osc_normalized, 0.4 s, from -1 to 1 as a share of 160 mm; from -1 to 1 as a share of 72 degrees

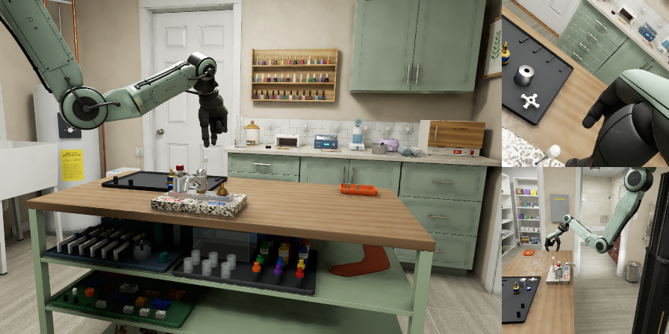R 592 -259 1040, 1 0 -100, 99 12 1, 30, tips 19 22 148, 20 90 150, 8 53 89, -13 49 79. Base. Camera -402 -769 1143, 93 34 -17, 34 -94 2

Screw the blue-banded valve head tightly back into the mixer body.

[0.298, 0.493, -0.049, 0.000, 0.000, 0.000, 0.48, 0.000, 0.000, 0.000, 0.000, 0.000, 0.000, 0.000, 0.000, 0.000, 0.000, 0.000, 0.000, 0.000, 0.000, 0.000]
